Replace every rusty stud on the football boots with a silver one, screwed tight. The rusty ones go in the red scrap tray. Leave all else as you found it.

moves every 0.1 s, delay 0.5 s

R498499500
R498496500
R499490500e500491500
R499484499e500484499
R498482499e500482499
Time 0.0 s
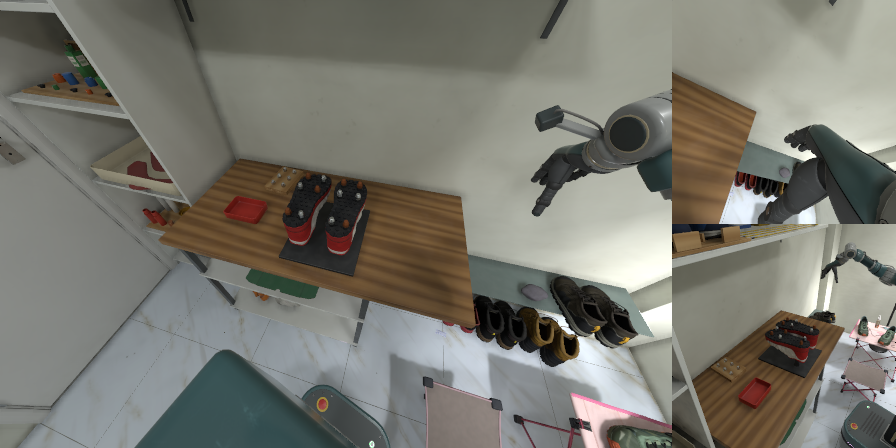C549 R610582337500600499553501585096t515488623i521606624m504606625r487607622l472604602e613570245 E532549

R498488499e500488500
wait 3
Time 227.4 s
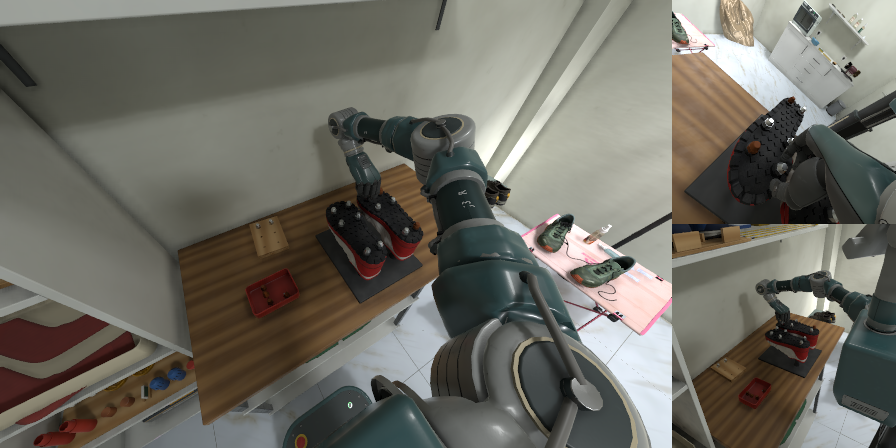C549 R527623384500600500567500426014t515526624i515568625m506543573r490540566l478539559e548555335 E470549

R500499498500442500500e541492483
R500499498500445500500
R499500498500464500500
R500500498500485500500
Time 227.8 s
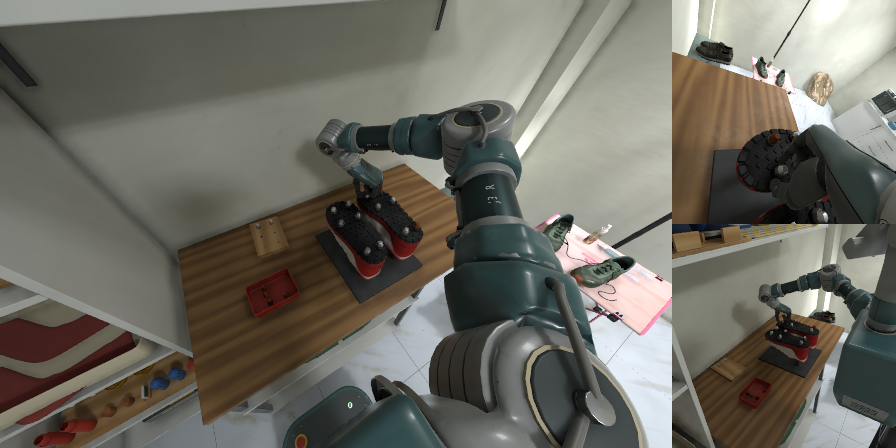C549 R527624384500600500599500489015t515526624i515568625m506544574r490540566l478539559e558549332 E470549

hold
hold
hold
R500499498500500500500t500504500i500496500
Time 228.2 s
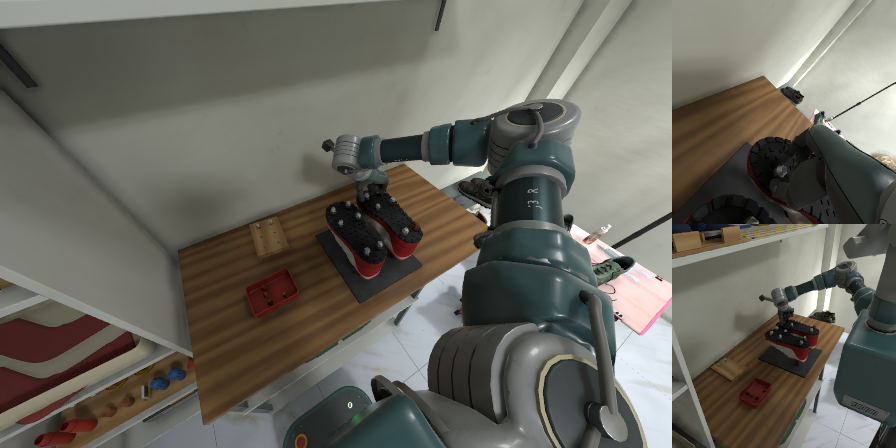C549 R527624384500600500572500570015t515526624i516568625m506544574r490540566l479539559e574546326 E470549

R500498498500499500500
Rt500504500i500495500
R499499499500499500500t500503500i500495500
R499499499500500500500t499503500i500495500
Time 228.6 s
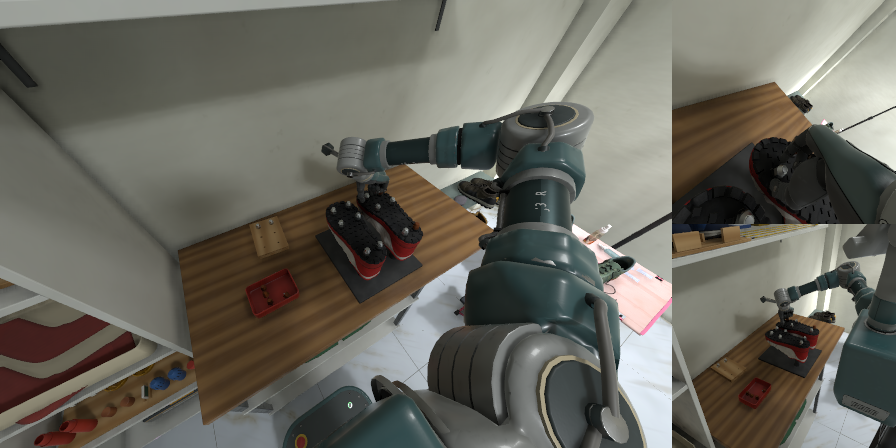C549 R527624383500600500567500574015t515526624i515568625m506544574r490540566l479539559e577546324 E470549

R499499499500502500500t499503500i500495500
R500499498501505500500t500499500i500499500
R499499498501509500500t501506498i501493497m500500499r500500499l500500499
R499499498500517500500t501512496i502487495m500500497r500500497l500500497
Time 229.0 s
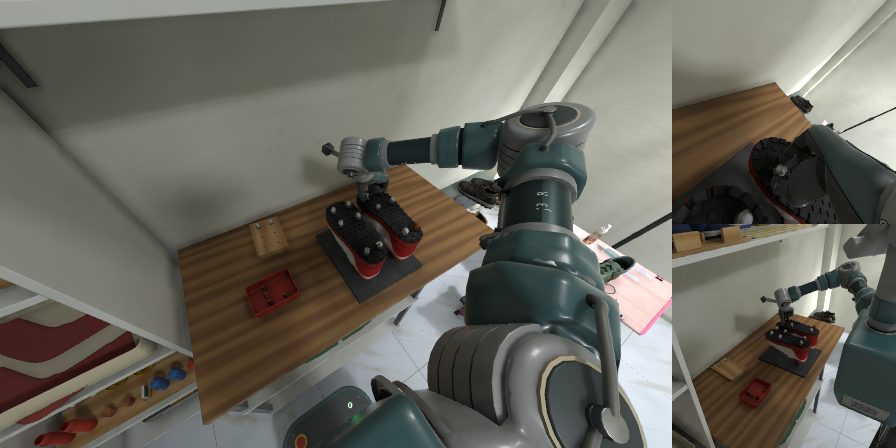C549 R527624383500600500567500574008t516531624i516563625m506544574r490540566l478539559e577546324 E470549

R499499498500527500500t502516495i503484494l501500497
R499499498500541500500m500500497r500500497
R499499498500552500500m500500497r500500497l501501498
R498499499500558500500m500500497l501501498
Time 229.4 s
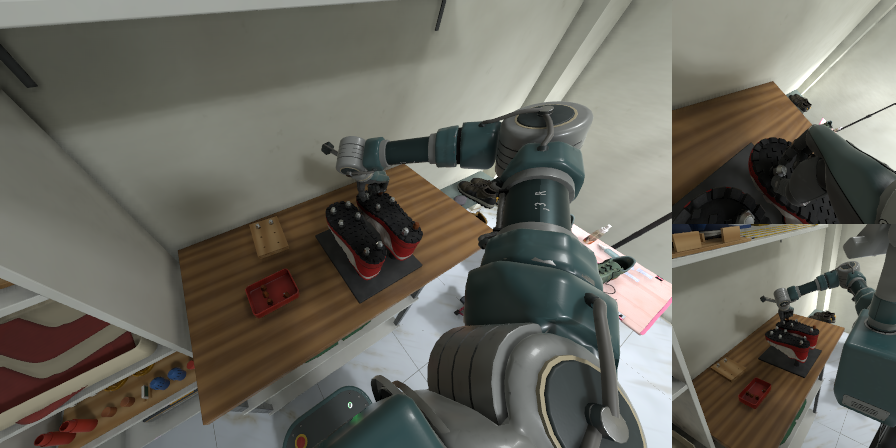C549 R527624383500600500570500572006t515531624i516561626m506544574r490540566l478539559e576546324 E470549

R498499499500559500500m500500497r500500497l500500498
R498499499500559500500m500500497l500500498
R498499499500559500500m500500497r500501497l500500498
R498499499500560500500
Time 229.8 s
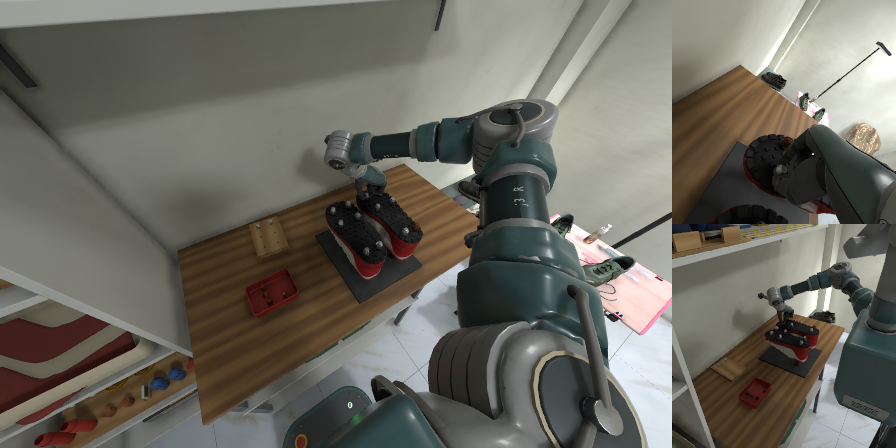C549 R527624383500600500594500535004t515533624i517559625m506544571r490540562l479540556e569547328 E470549

R498498499500560500500m500500497l500501498e477511504
R498498499500559500500r499501499
R498498499501559500500
R499499499501559501500
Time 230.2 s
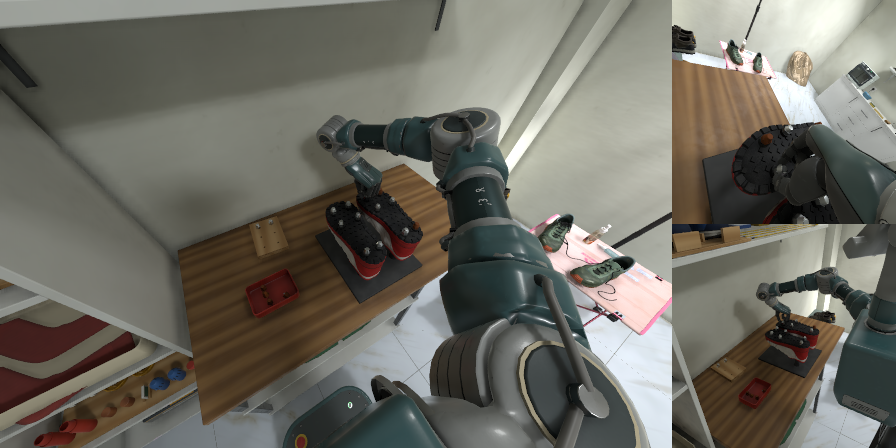C549 R527624383500600500589500455003t514534624i517560625m506544567r490540559l479540553e555552333 E470549

R500499499501559501500m500501499r500501499
R500499499501559500500
R500499498500560500500
R500499498500560500500
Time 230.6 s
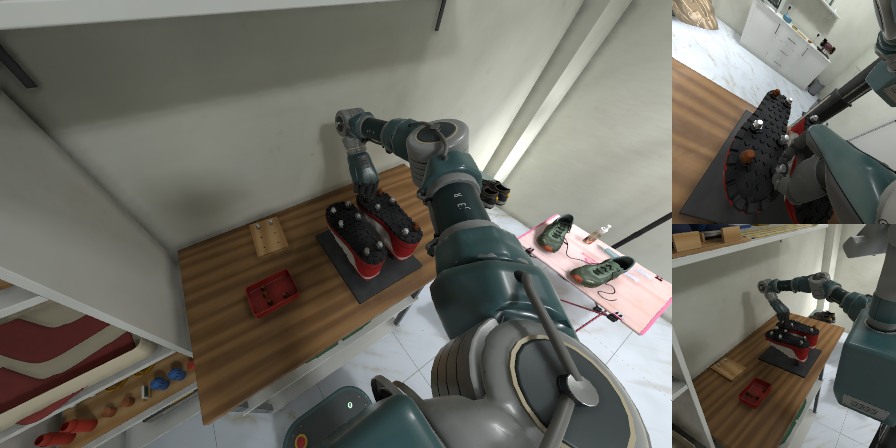C549 R527624383501600499527499404003t516534624i517560625m506544564r490541557l478541551e546557335 E470549

R500499498501560500500
R500499498501559500500
R500499498501556501500
R499499498500537501500
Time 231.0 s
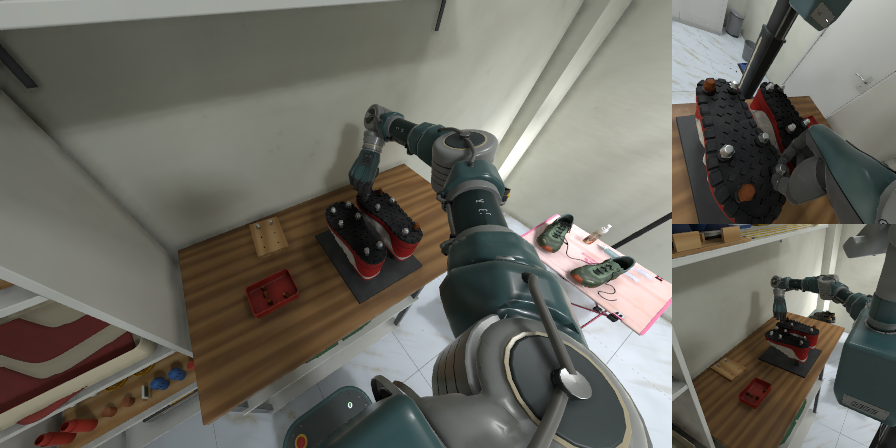C549 R527624384501600500447500415004t516534624i517560625m506545563r490542556l478541551e557560333 E470549

hold
Rt504515495r500501499l500501500
R499499498501500500500
R499499498
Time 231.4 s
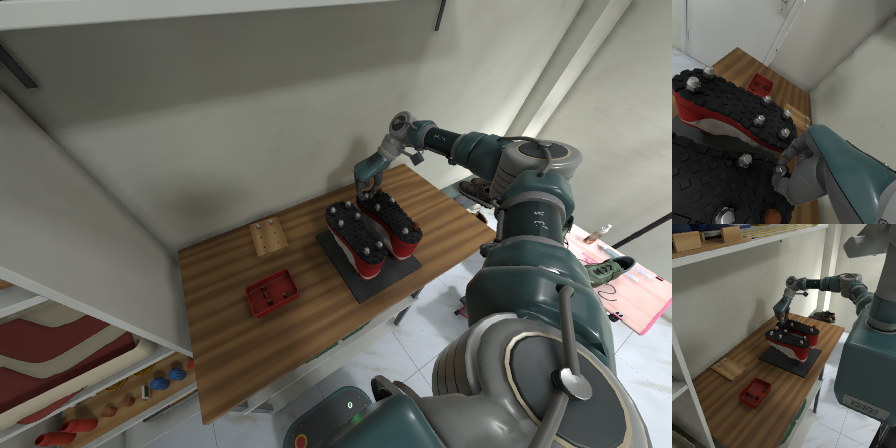C549 R527624384501600500402501481004t515533624i517559625m506545563r490542556l478541551e581559322 E470549

hold
hold
R499500498500498500500t502508498i501493498
R500500498500497500500t500501500i500501500
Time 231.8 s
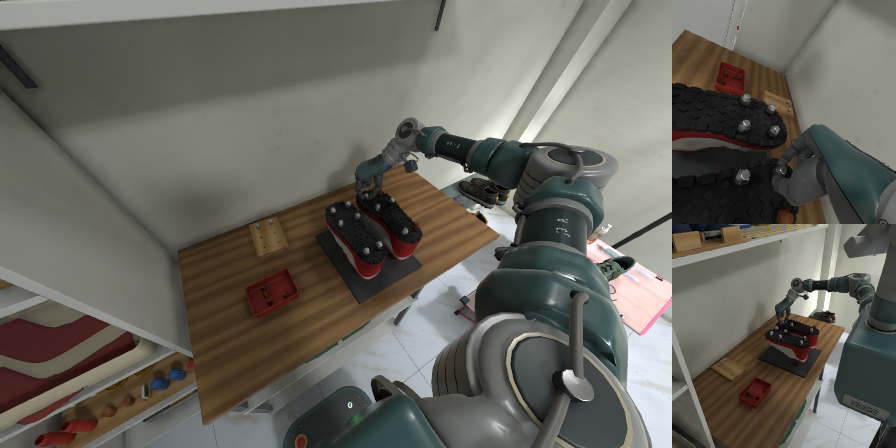C549 R527624384500600499400500504005t515532624i517558625m506545562r490543556l478542551e588558317 E470549

R500500498500495499500t500499500
R499500498500490499500t500499500i500501500
R499500499500472499500t500498500i500501500
R500500499500454500500t500498500i499503500e456502530
R499499499500443500500t500496500i499506500m500499504r500499504l501498502
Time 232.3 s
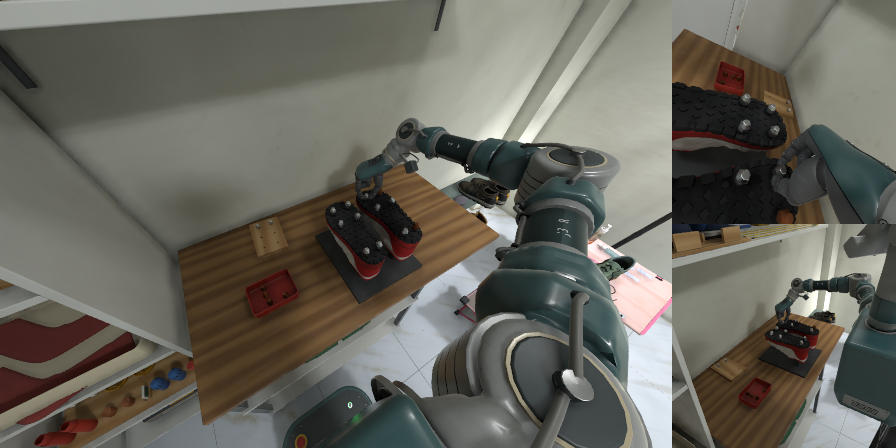C549 R527624384499600500400499503005t515532624i517559625m506545562r490543556l478542551e589558316 E470549

R499498499500441500500t500497500i499505500l500499503
R499498498500440500500m500499508r500498507l501498505
R499498497499440500500m500500505l500499504
R500498497500440499500m500500503r500500503
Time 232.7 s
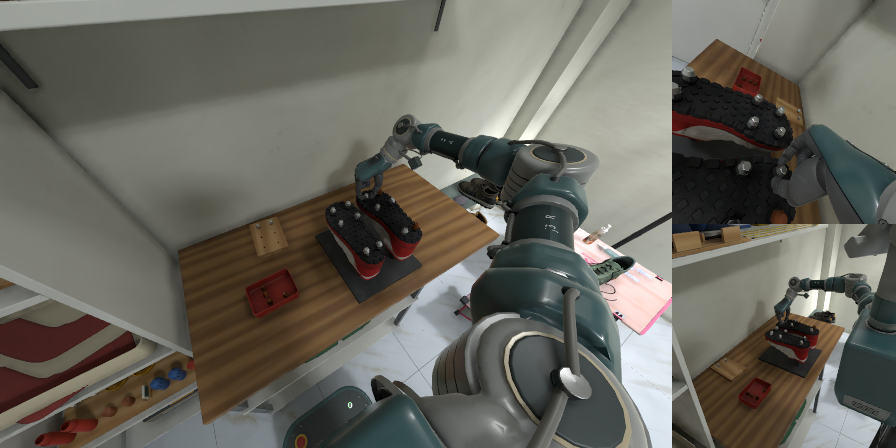C549 R527624384500600500403500477009t515530624i517561625m506545562r490543556l478542551e585559320 E470549

R500499497500440499500i499500500m500500502r500500502l500500502
R500498497500440499500m500500502r500500502
R500498497500441499500m500500502l500500502
R501498497500441499500m500500502r500500501
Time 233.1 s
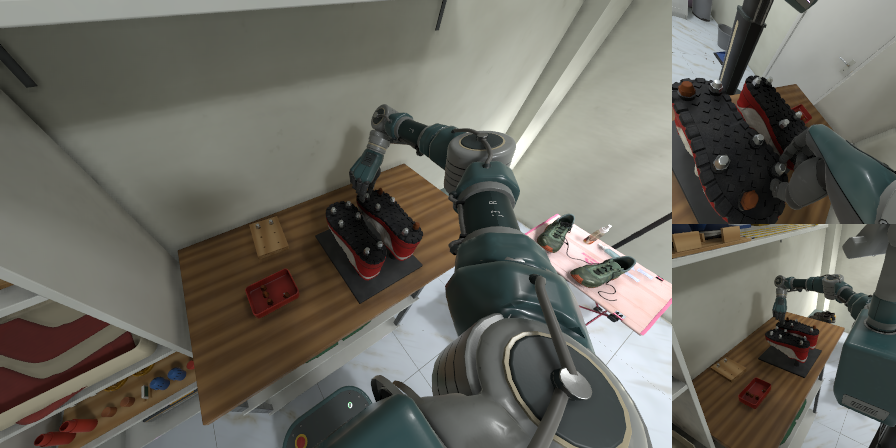C549 R527624384499600501449500414014t515526624i516567625m506543569r490541562l479540555e563560331 E470549

R502499498500441499500m500500502l501500501e509483498
R501499498501441499500
R501499498501441499500l501499501
R501499498500441499500
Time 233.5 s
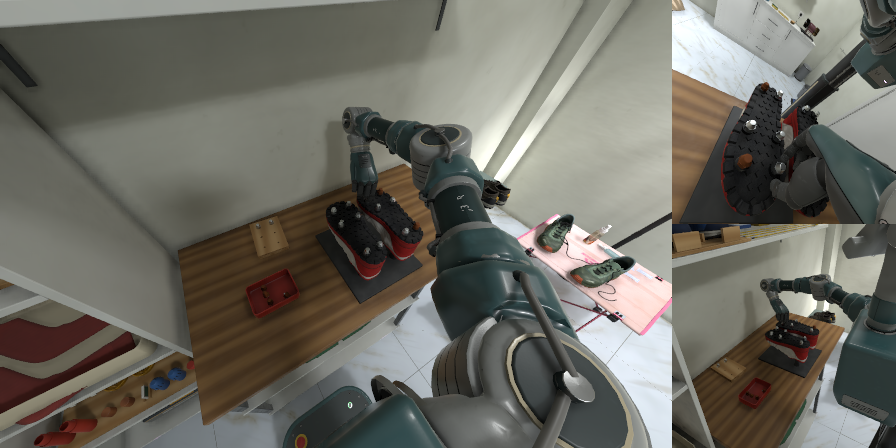C549 R527624384499600500529500404014t515526624i515567625m507543572r490541565l478540558e548559335 E470549

R501499498500441499500
R500499499500442500500
R500499498500442500500e539491484
R500500498499442500500e546499479
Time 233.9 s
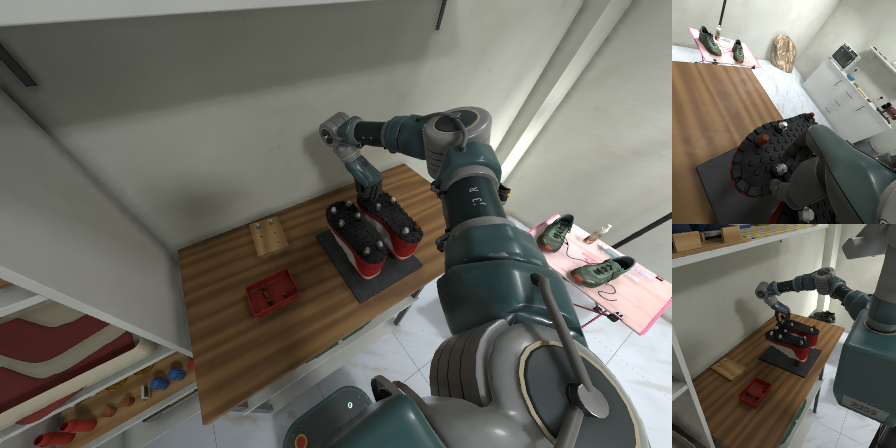C549 R527624383500600500590501457014t515526624i515567625m507543574r490541566l479540559e552552334 E470549

R500500498500445500500
R501500499500464500500
hold
hold
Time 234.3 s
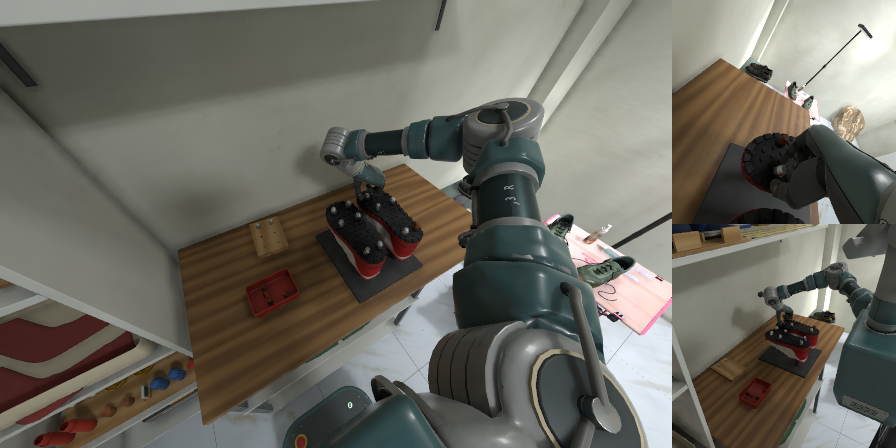C549 R527624384500600500593500537014t515526624i515567625m507543574r490541566l479539560e565547330 E470549

hold
hold
R501499498500495501500t500505500i500495500
R500499498500490500500
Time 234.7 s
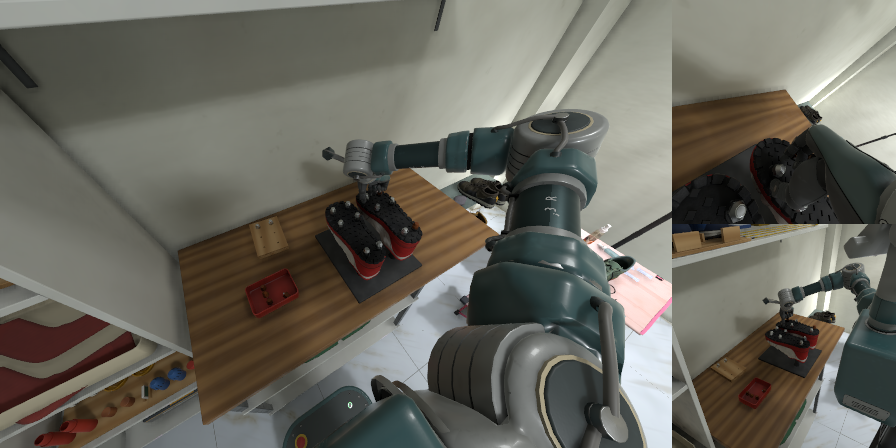C549 R527624383500600500553500585014t515526624i515567625m507543574r490541566l479539560e580548322 E470549

R500499499500491500500t500505500i501494500
R500499499500494500500t500504500i501494500
Rt500504500i501495500
R499499498501501500500t501505498i501494498
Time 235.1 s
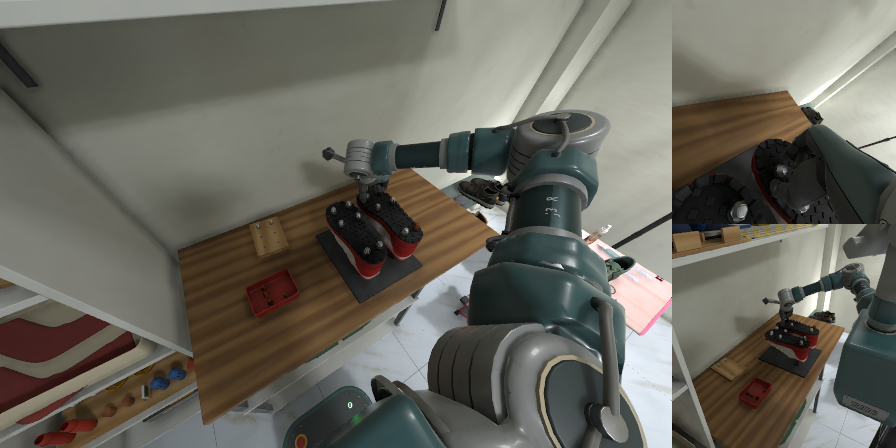C549 R527624383500600500553500585014t515526624i515567625m507543574r490541566l479539560e581548322 E470549

R499499498501506500500t502519493i503481492m500500498r500500498l500500498
R499499499500510500500t504531486i506470484m500500497r500500497l500500497
R499499499500517500500t504534484i507467482m500500497r500500497l501500497
R499499498500526500500i507467482m500500497r500500497l501501497
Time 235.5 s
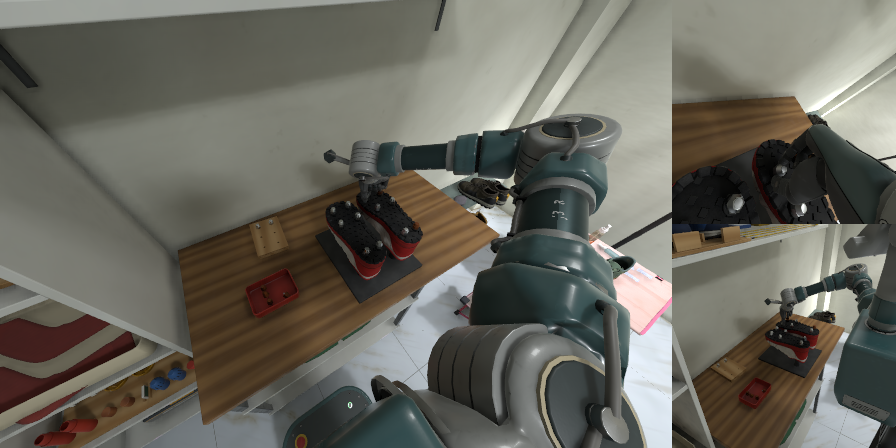C549 R527624384500600500543500590006t515532625i516561626m507543574r490541566l479539560e584548320 E470549

R499499498500539500500m500500497r500500497
R499499498500549500500m500500497r500500497l500500498
R498498498500554499500m500500497r500500497l500500498
R498498498500555499500
